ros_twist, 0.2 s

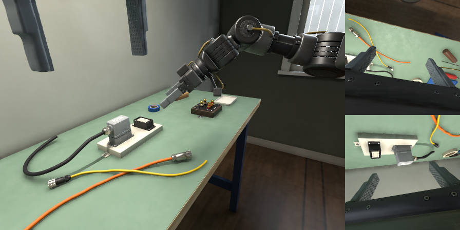R 687 -333 178, 67 38 -64, -46 89 5, 110. L 528 4 356, 0 0 -100, 0 100 0, 110. Camera 344 141 370, 52 -76 -39, -83 -55 -4

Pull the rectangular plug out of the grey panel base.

right_twist: {linear: {x: 0.193, y: 0.110, z: -0.089}, angular: {x: -0.15, y: 0.10, z: 0.08}}
right_gripper: {position: 0.110}
left_twist: {linear: {x: 0.000, y: 0.000, z: 0.000}, angular: {x: 0.00, y: 0.00, z: 0.00}}
left_gripper: {position: 0.110}
